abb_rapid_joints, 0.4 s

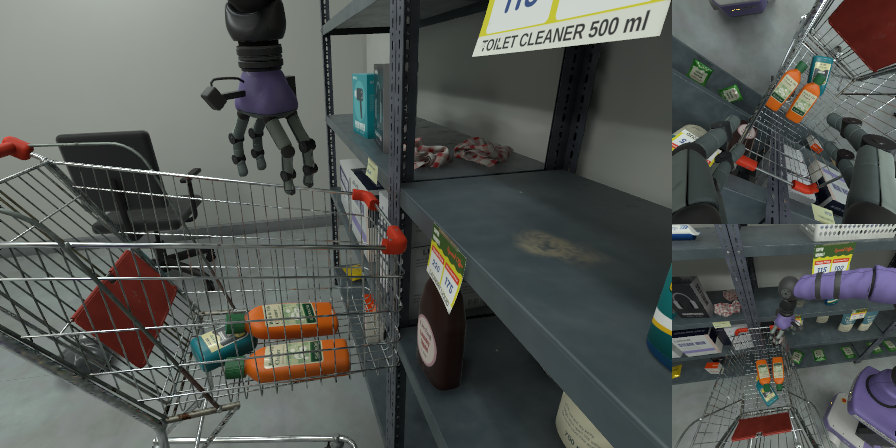R joints -11 26 6 79 0 70 -67, 583 150 1052, 7 6 -100, 11 99 7, 97, tips 18 -57 147, 18 56 147, -18 56 147, -18 -56 147. Torso joints 485. Camera 187 -272 1204, 73 56 -39, 60 -80 -4
MoveAbsJ [-11.0,25.7,5.6,79.4,0.0,70.0,-67.4], vmax, fine, tool0;
g_MoveTo 97.0;
Set_thumb [18.4,-56.9,146.8];
Set_index [18.4,56.1,147.0];
Set_middle [-18.4,56.1,147.0];
Set_ring [-18.4,-56.2,147.0];
Set_torso [485.2];

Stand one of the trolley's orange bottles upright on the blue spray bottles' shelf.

MoveAbsJ [-14.5,35.8,4.5,76.0,1.1,58.3,-57.0], vmax, fine, tool0;
g_MoveTo 97.9;
Set_thumb [18.4,-56.5,147.2];
Set_index [18.4,56.8,146.9];
Set_middle [-18.4,56.8,146.9];
Set_ring [-18.4,-56.9,146.9];
